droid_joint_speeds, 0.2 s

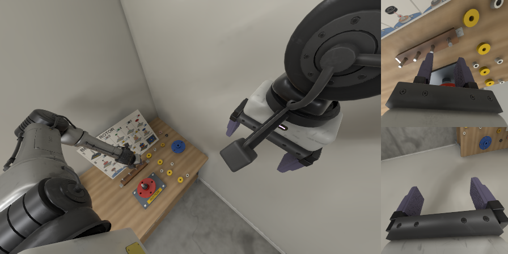R joints 133 14 -100 103 -49 83 -97, 379 27 742, 0 0 -100, 0 100 0, 94. L joints 5 79 -75 105 25 -35 -60, 183 496 122, 9 9 -99, 83 -56 2, 43. Torso joints 703. Base. Camera 213 47 960, 41 37 -83, 67 -74 0

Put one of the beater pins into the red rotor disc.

[0.00, 0.00, 0.00, 0.00, 0.00, 0.00, 0.00, 0.00, 0.37, -0.26, -0.15, -0.63, 1.35, 0.22, -1.08, 0.54, 0.001, 0.000, 0.000, 0.00]
